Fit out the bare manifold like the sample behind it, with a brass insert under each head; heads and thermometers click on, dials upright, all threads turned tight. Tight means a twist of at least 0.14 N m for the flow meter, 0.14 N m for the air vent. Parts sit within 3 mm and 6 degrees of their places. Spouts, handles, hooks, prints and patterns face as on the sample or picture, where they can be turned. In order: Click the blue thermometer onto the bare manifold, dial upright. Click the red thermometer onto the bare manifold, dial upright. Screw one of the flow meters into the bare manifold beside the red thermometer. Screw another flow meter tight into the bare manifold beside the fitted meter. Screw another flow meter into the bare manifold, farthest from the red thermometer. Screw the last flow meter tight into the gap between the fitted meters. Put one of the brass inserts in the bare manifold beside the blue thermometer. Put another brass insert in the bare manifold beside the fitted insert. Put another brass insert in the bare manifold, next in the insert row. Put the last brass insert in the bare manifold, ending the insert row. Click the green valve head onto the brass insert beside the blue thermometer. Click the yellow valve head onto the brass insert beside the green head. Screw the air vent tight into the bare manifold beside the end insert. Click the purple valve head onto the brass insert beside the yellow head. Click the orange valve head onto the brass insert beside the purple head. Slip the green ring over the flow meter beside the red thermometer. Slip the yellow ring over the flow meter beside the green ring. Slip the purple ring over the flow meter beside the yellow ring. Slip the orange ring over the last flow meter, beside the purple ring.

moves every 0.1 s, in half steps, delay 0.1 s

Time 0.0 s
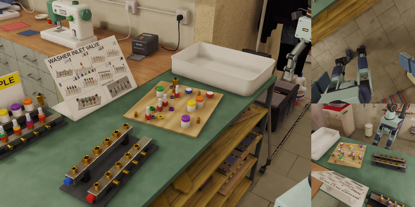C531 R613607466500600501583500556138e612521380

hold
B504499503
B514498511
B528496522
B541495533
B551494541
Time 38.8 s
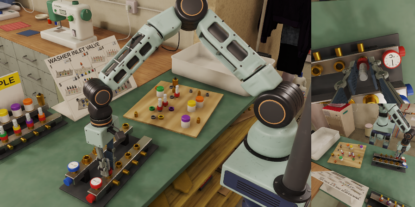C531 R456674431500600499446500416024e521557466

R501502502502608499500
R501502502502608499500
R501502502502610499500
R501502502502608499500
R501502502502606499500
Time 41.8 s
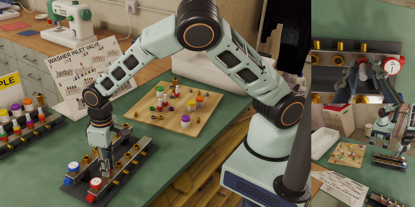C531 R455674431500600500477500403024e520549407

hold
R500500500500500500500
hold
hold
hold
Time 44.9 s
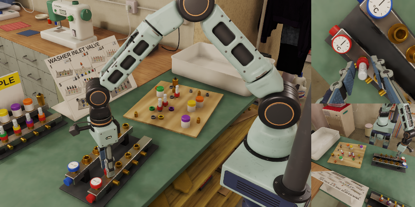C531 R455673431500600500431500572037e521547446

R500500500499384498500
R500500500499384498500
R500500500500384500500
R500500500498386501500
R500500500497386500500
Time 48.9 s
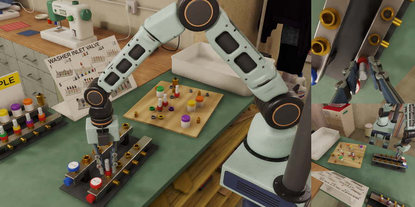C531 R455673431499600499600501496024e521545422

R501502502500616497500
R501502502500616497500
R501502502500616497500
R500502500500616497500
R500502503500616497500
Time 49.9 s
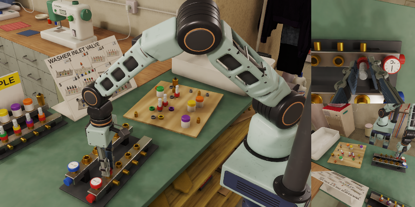C531 R455674431500600500475500403024e520550404

R500500500500500500500
hold
hold
hold
R501500502500498500512
hold
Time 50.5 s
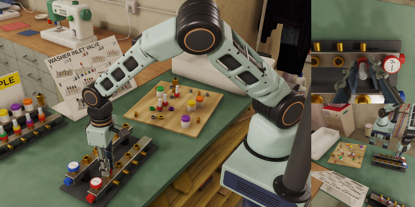C531 R455674431500600500474500403024e520550404

R500500500
hold
R499500498500488500500
R500500500499446498500
R500500500499404498500
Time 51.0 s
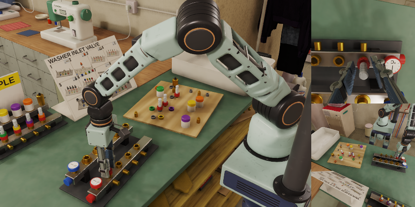C531 R455674431500600500478500402037e520550405

R498500501500386500500
R500500500500384500500
R500500500498384501500
R500500500498386501500
R500500500499386498500
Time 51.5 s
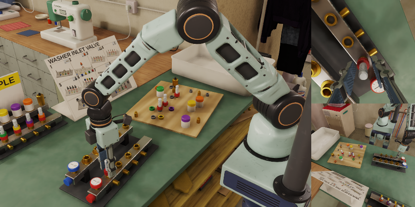C531 R455674431500600500571500430037e520547414

R500500500499386498500
R500500500498384501500
R500500500498384501500
R500500500499384498500
R500500500499384498500
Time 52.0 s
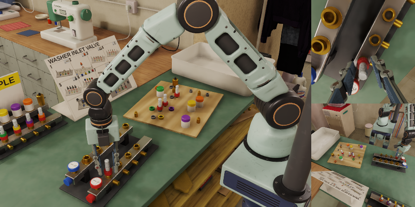C531 R455674431500600500595500531036e521545425

R501500502500386500500
R500500500498386501500
R500500500497386500500
R500502500499384498500
R500500500500384500500
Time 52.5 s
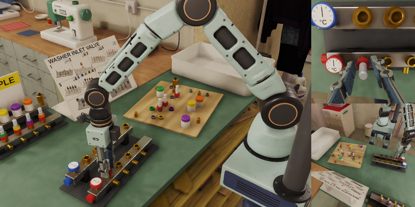C531 R455674431500600500516500599036e521545435

R502500499500382500500
R500500500500384500500
R500500500497384500500
R500500500497384500500
R501500502500384500500
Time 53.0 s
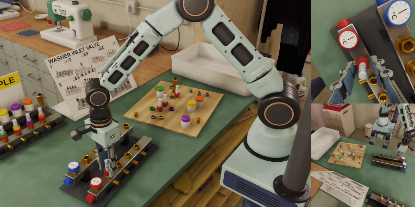C531 R455674431500600500420500560036e521547445

R500500500500386500500
R500502500500386500500
R500502500500384500500
R500500500499382498500
R500500500499384498500
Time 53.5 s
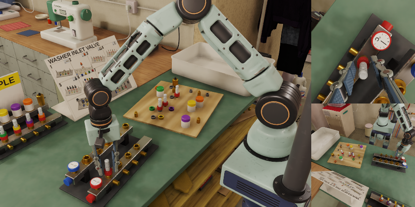C531 R455674431500600501410500456036e521551455

R500500500498396501500
R500500500498438501500
hold
hold
R500500500500502500464
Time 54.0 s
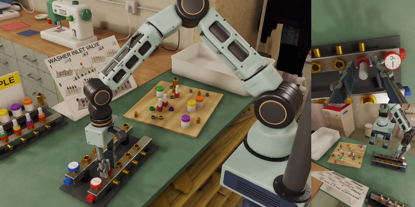C531 R455674431500600500461500408036e522555463

hold
hold
hold
hold
hold
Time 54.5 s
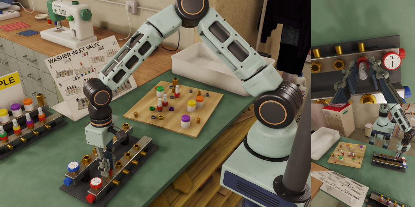C531 R455674431500600500461500408025e522555463

hold
R500500500500530500500
R500500500500578500500
R500500500502608499500
R500500500502616499500
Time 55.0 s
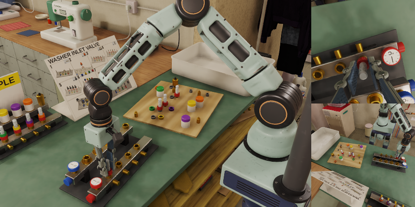C531 R455674431500600500437500422024e522553460

R501500502502616499500
R500500500502616499500
R500500500502618499500
R500500500502618499500
R500500500502618499500
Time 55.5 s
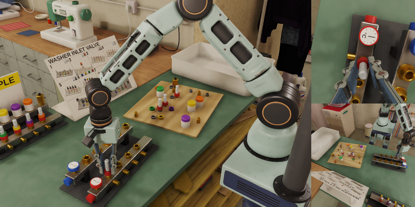C531 R455674431500600500402500520024e521548449

R500500500502616499500
R500500500502616499500
R500500500502618499500
R500500500502618499500
R500500500502616499500
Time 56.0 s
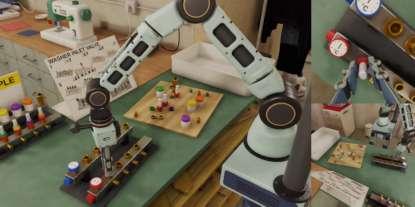C531 R455674431499600500474500597024e521546438

R500500500502616499500
R500500500502616499500
R500500500502616499500
R501500502502618499500
R501500502502616499500
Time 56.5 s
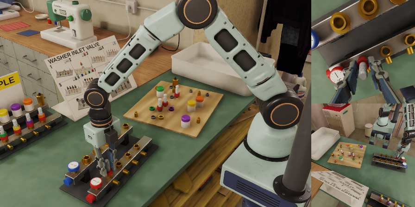C531 R455674431500600500574501567024e521545428

R501500502502616499500
R501500502502618499500
R501500502502618499500
R501500502502616499500
R501500502500616497500
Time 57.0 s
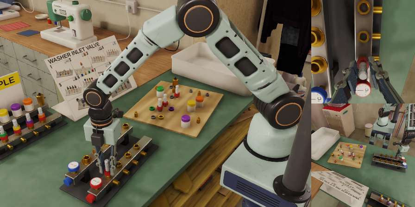C531 R455674431499600500589501454024e520546416

R501500502500616497500
R501500502500616497500
R501500502500604497500
R501500502502580499500
R501500502502548499500
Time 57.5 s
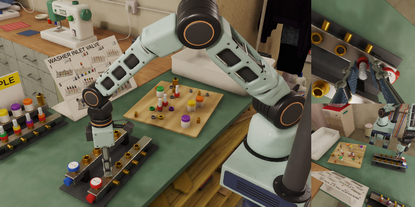C531 R455674431500600500508500400024e520549406

R501500502502520499500
R501500502500506500500
hold
R501500502502500499518
hold
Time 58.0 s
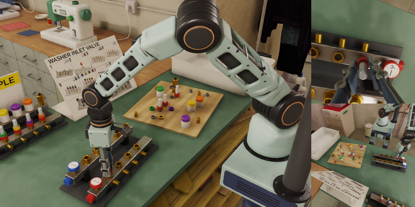C531 R455674431500600500493500400024e520549406

R500500500
hold
hold
R500488500
R500470500
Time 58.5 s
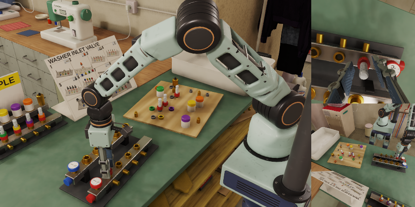C531 R455674431500600500493500400043e519550405

R499450498
R500434500
R504430510500492500500
R511436525499480498500
R523454551499466498500
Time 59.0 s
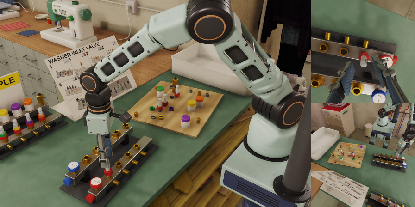C531 R456660432500600501496500400043e526543406

R534474576500454500500
R543490592500448500500
R544498597499446498500
R545504598499446498500
R545506601500446500500
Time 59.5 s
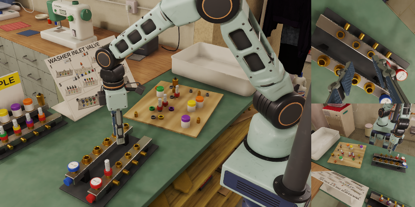C531 R465653452500600500537500407043e532537419

R547504600500446500500
R545504598500446500500
R545506598500448500500
R545506601500446500500
R545504601500446500500
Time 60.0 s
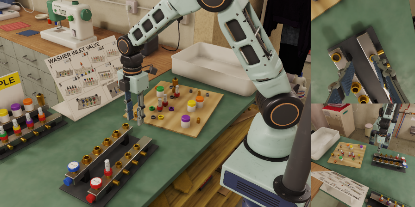C531 R477655480500600500577500436043e534535435

R547506600500446500500
R545506598500446500500
R545506601501446502500
R545504601501446502500
R545504598500446500500
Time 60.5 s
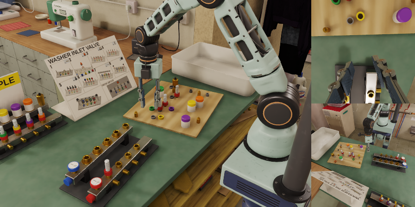C531 R490656508500600500598500482043e536538451

R545504601500446500500
R545506601500446500500
R547506600501446502500
R545506598501446502500
R547506600501446502500
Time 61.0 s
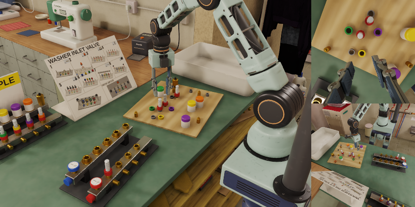C531 R502658535500600499595500532043e540544469

R544506600501448502500
R544506600501448502500
R544508600503446500500
R543516595502446499500
R539522585500446500500
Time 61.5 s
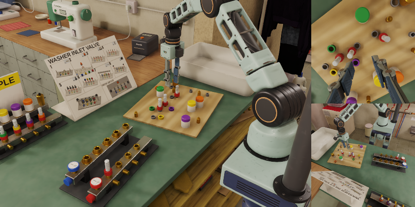C531 R515659562500600500567500574043e546556488

R528528563501452502500
R517528538501462502500
R507522518503474500500
hold
hold
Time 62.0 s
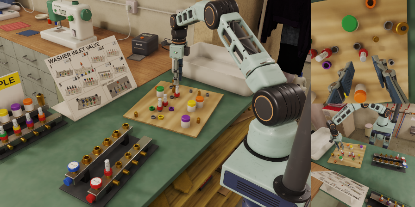C531 R522666577500600500532500595043e551568499

hold
R500502500
R498514501
R497526500
R497542500
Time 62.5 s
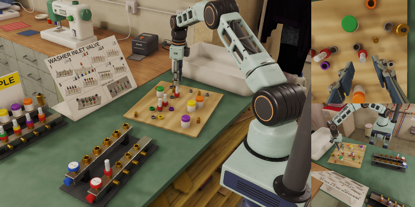C531 R522667577500600500533500595043e551568499

R497554500
R500556500
R500548500
R500536500
R500526500
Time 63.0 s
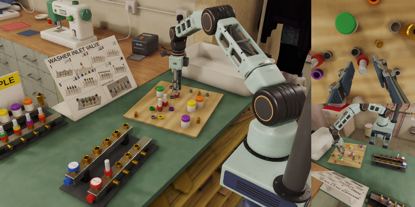C531 R521680577500600500533500594043e549574502

R500514500
hold
hold
R500498500500500500460
R500500500500500500460
R500500500500500500460
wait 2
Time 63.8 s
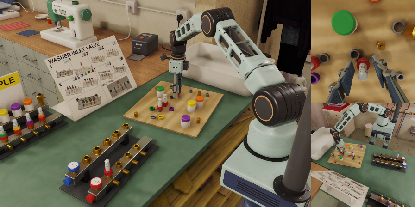C531 R521684577500600500533500594043e549576503

hold
R500500500500500500465
hold
hold
hold
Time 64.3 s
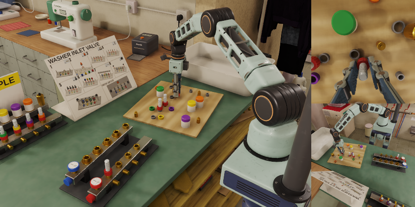C531 R521684577500600500533500594025e549576503

R500496500
R500482500
R500462500
R500442500
R499430498
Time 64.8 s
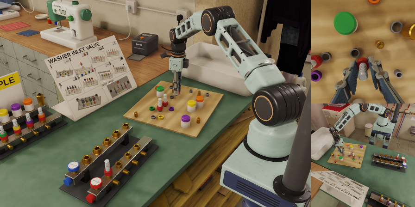C531 R521679577500600500533500594024e549574502

R494430487
R488440471498496501500
R476456444500480500500
R465472419499462498500
R459484403499442498500
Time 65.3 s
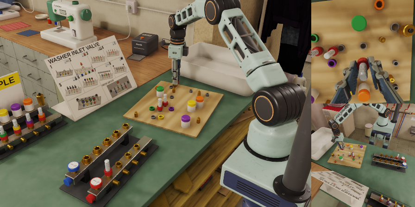C531 R517662568500600501523499597024e550558492

R458490402497430500500
R458494402498426501500
R456496400498424501500e499458453
R456496398499422498500
R458496399499424498500
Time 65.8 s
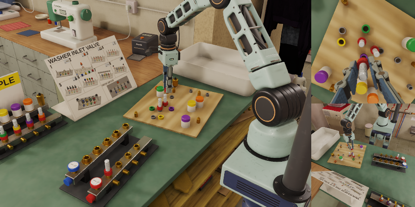C531 R507660544500600500464499593024e550547481

R459496401498424501500
R456496400498422501500
R456496400497424500500
R456496400497424500500
R458496402498424501500
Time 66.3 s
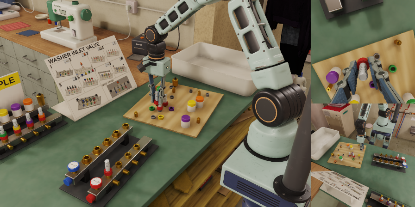C531 R495659516500600500411500545024e551539471

R458494402500426500500
R459496401500426500500
R458496402498424501500
R458496402497424500500
R456496400497424500500
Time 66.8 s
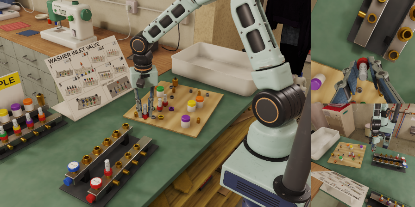C531 R483658489500600501403500475024e550536464

R458498399498426501500
R459498401498424501500
R458498402500424500500
R455502402498424501500
R460510408498424501500
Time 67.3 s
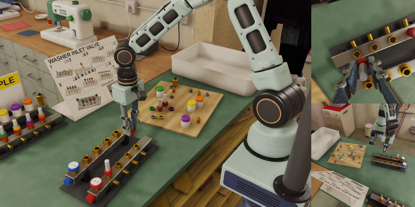C531 R472658462500600501444500417024e544537461

R467516422498428501500
R477522449498438501500
R486524472498452501500
R495516488498474501500
hold
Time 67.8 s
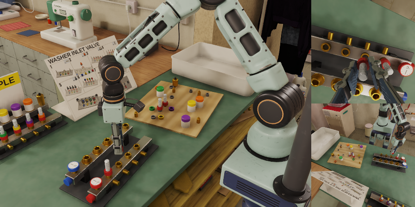C531 R464662444500600500503500400024e535543462

hold
hold
R496520501
R493536501
R492542499
